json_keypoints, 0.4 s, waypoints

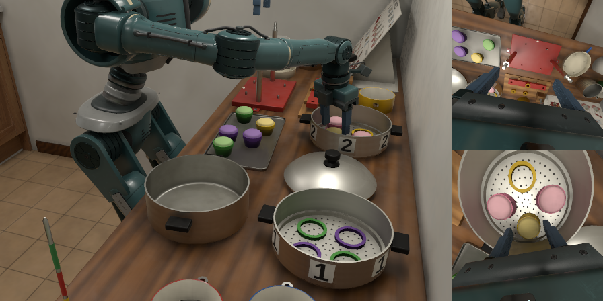R 555 34 59, 11 13 -99, 77 -64 0, 62. L 282 281 298, 0 0 -100, 0 100 0, 110. Base. Camera 601 -1021 552, -27 83 -49, 95 32 0
{"right": {"points": [542.3, 19.0, 177.2, 523.6, 60.3, 58.8, 587.0, 7.9, 59.1]}, "left": {"points": [282.3, 281.2, 418.3, 282.2, 346.1, 298.3, 282.2, 216.1, 298.4]}, "base": [0.0, 0.0, 0.000]}

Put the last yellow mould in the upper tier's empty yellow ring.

{"right": {"points": [482.1, 11.5, 208.3, 472.3, 61.7, 92.0, 533.6, 5.7, 92.3]}, "left": {"points": [281.5, 280.7, 418.1, 281.5, 345.5, 298.1, 281.4, 215.5, 298.2]}, "base": [0.0, 0.1, 0.000]}
